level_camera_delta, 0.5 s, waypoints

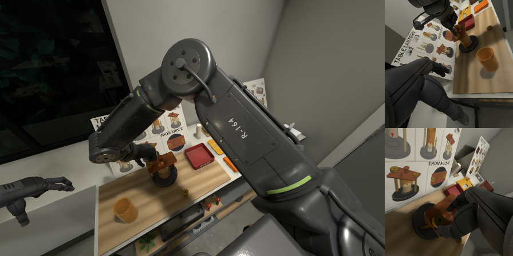R -177 431 311, 0 100 0, 65 0 76, 21, tips 13 16 105, 13 62 106, 5 36 62, -8 34 55, -18 33 50. L -391 385 138, 0 100 0, -49 0 -87, 81, tips 13 11 103, 20 -89 104, 5 -90 105, -9 -34 55, -18 -33 50. Base. Camera 591, 0 64 77, 100 0 0

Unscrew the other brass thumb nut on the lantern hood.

R501524501499500501501t500500500i500500500m500500500r500500499l500500500 L500500500t500500500m500500500r500500500l500500500 B500500500
